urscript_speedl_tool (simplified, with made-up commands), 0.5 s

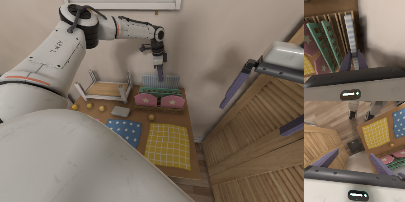R 271 223 165, -1 100 0, -79 0 62, 128. L 60 368 575, 16 98 10, 11 -12 99, 22. Base. Head 38 45. Camera 476, 0 71 70, 100 0 0

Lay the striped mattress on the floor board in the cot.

right: speedl(in_tool([0.000, 0.000, 0.000, 0.00, 0.00, 0.00]), a=5)
right: rq_move(0)
left: speedl(in_tool([-0.004, 0.000, -0.026, 0.00, 0.00, 0.00]), a=5)
left: rq_move(254)
set_base([0.000, 0.000, 0.000])
set_head([0.00, 0.00])
